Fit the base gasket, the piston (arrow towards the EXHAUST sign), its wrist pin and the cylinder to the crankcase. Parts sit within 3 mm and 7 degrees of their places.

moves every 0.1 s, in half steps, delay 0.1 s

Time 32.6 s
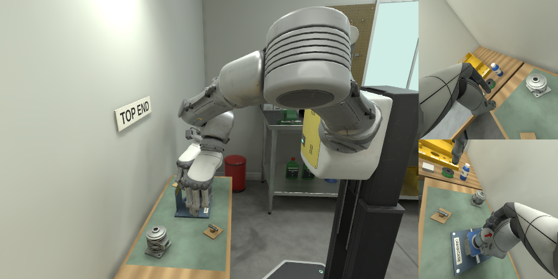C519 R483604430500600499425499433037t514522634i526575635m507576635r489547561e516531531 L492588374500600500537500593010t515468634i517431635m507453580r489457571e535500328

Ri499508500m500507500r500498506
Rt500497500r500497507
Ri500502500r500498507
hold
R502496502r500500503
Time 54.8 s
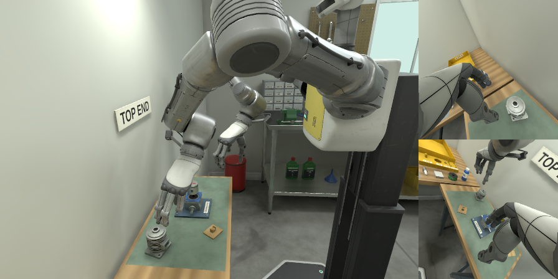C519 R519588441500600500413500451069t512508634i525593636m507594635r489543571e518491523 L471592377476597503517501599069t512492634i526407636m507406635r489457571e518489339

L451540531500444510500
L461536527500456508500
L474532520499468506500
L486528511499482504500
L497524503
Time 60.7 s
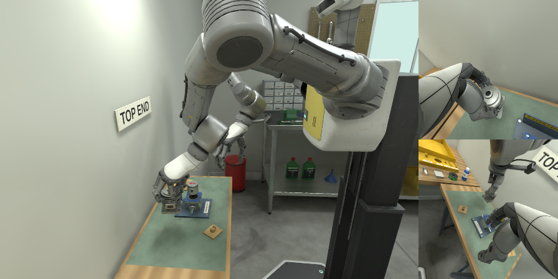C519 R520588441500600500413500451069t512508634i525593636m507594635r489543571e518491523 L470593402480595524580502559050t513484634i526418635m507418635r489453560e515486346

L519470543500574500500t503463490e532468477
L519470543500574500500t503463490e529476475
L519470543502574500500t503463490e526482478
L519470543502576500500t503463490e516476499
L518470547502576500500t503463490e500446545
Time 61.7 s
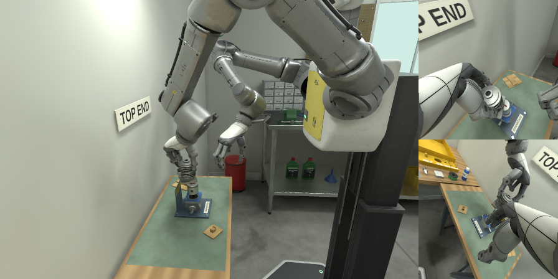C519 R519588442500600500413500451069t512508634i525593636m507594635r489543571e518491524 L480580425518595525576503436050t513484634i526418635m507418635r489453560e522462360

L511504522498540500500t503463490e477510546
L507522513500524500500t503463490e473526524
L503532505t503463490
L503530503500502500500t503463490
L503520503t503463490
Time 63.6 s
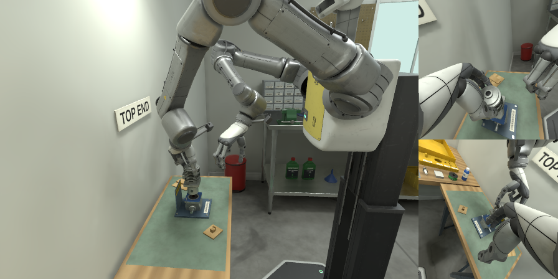C519 R520588441500600500413500451069t512508634i525593636m507594635r489543571e518491523 L483588430525595517552502414050t513484634i526418635m507418635r489453560e514468368

L502510502t503463490
L502508502t503463490
L502506502t503463490
Lt503463490
Lt503463490
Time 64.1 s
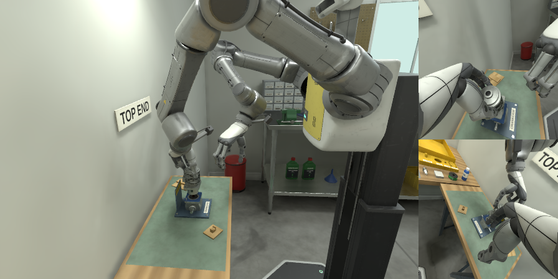C519 R520588441500600500413500451069t512508634i525593636m507594635r489543571e518491523 L483590430525595517551501414050t513484634i526418635m507418635r489453560e513470369

Lt503463490
Lt503463490
Lt503463490
Lt503463490
Lt503463490
Lt503463490
L502502502t503463490
L502512502t503463490
L502524502t502463490
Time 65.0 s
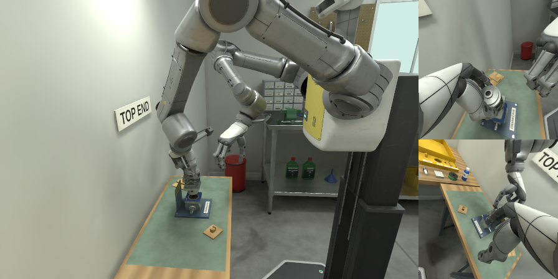C519 R520588441500600500413500451069t512508634i525593636m507594635r489543571e518491523 L483591430525595517551501414050t513484634i526418635m507418635r489453560e513470369

L502532502t502463490
L500534502t502463490
L502530502t502463490
L504524501t502463490
L502516502t502463490
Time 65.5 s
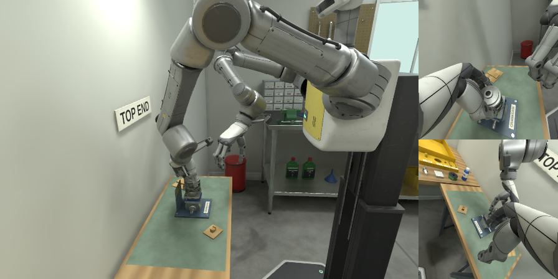C519 R519588441500600500413500451069t512508634i525593636m507594635r489543571e518491523 L483600430525595516551501414050t513484634i526418635m507418635r489453560e509477368

L502510502t502463490
Lt502463490
Lt502463490
Lt502463490
Lt502463490
Lt502463490
Lt502463490
Lt502463490
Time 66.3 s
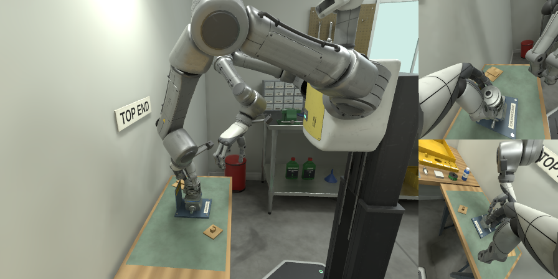C519 R520588441500600500413500451069t512508634i525593636m507594635r489543571e518491523 L483602430525595517551501414050t513484634i526418635m507418635r489453560e508480367

Lt502463490i497519496
L502500502t501481497i498510499m500509498
Lt500499500i501500500m500501500
Lt500501500i501500500m500499500
Li500499500
Lm500499500
Lt500500499i500499500m500499500
Lt499504500i500495500m500495500
Lt499506500i500491500m500492500r500502505
Lt499504500i499494500m500494500
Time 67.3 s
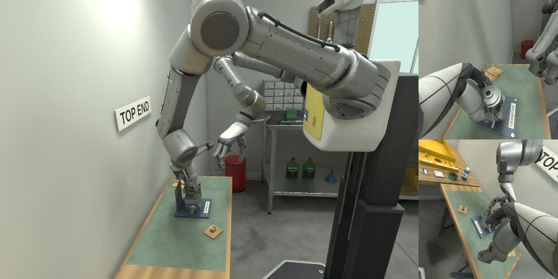C519 R520588441500600500413500451069t512508634i525593636m507594635r489543571e518491523 L483602430525595517552501414059t512489634i526414636m507413635r489453560e508480367

Lt500499500m500498500r500501506
L502490502r500501506
L502476502r500501505
L508452500r500501504
L518426500
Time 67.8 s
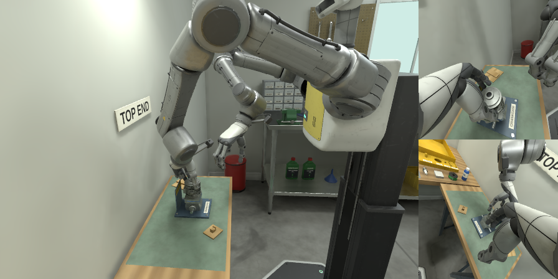C519 R519588441500600500413500451069t512508634i525593636m507594635r489543571e518491523 L483599430525595517552501414064t512489634i525409636m507409635r489456570e509479367

L533414499
L545418499
L547436498
L535458499
L518478500
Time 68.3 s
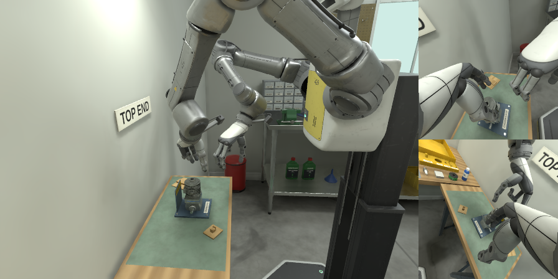C519 R520588441500600500413500451069t512508634i525593636m507594635r489543571e518491523 L491581429524596517552502414064t512489634i525409636m507409635r489456571e519462366

hold
L504498501
hold
L504498501
hold
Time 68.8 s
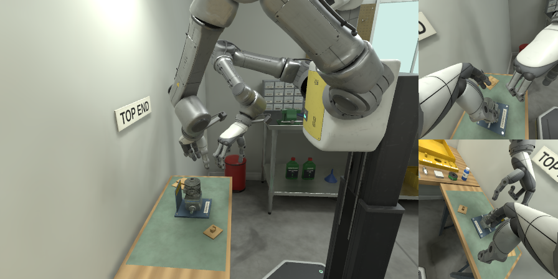C519 R519588441500600500413500451069t512508634i525593636m507594635r489543571e518491523 L493580429525595517552501414064t512489634i525409636m507409635r489456571e521459366

hold
hold
hold
hold
hold
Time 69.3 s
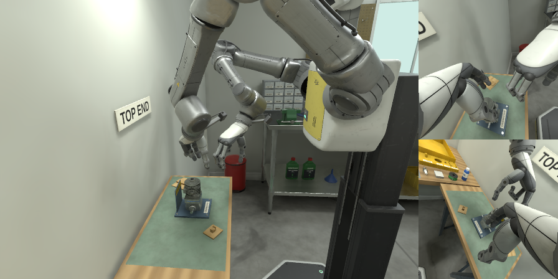C519 R520588441500600500413500451069t512508634i525593636m507594635r489543571e518491523 L493580429525595517552501414064t512489634i525409636m507409635r489456571e521459366

hold
hold
hold
hold
hold
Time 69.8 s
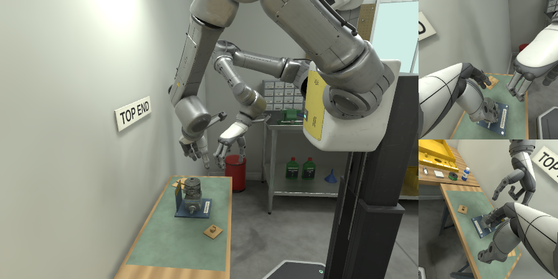C519 R520588441500600500413500451069t512508634i525593636m507594635r489543571e518491523 L493580429525595517552501414064t512489634i525409636m507409635r489456571e521459366

done
